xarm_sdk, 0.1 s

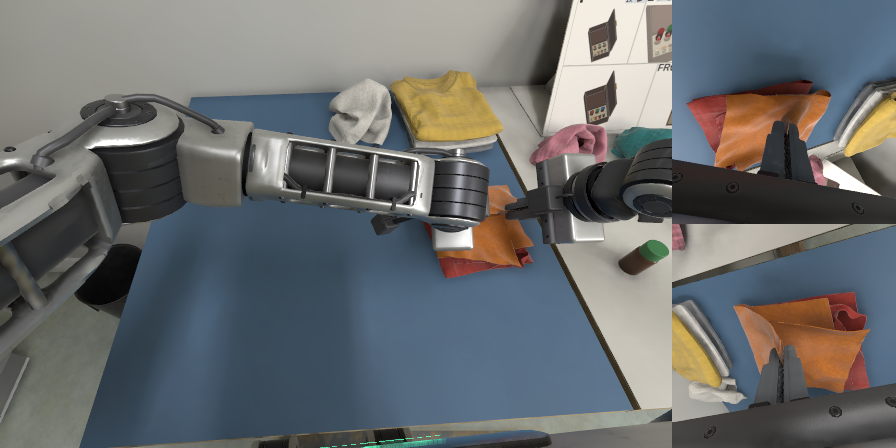R 401 -317 131, 49 14 -86, -87 5 -48, 3. L 406 -211 128, 46 -35 -82, 86 -5 50, 3. Base. Head -5 55. Camera 112 -6 546, 57 -5 -82, -9 -100 0
right.set_servo_cartesian([401.3, -317.0, 131.1, -150.8, 8.2, -88.7])
right.set_gripper_position(22)
left.set_servo_cartesian([405.8, -211.0, 127.9, 148.5, 16.0, 77.0])
left.set_gripper_position(24)
base.move(0.0, 0.0, 0.0)
head.move(-5.0, 54.9)

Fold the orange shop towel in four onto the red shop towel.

right.set_servo_cartesian([385.8, -317.6, 118.9, -148.8, 8.0, -89.0])
right.set_gripper_position(14)
left.set_servo_cartesian([392.4, -211.1, 116.8, 146.7, 14.2, 76.6])
left.set_gripper_position(26)
base.move(-0.2, 0.0, 0.0)
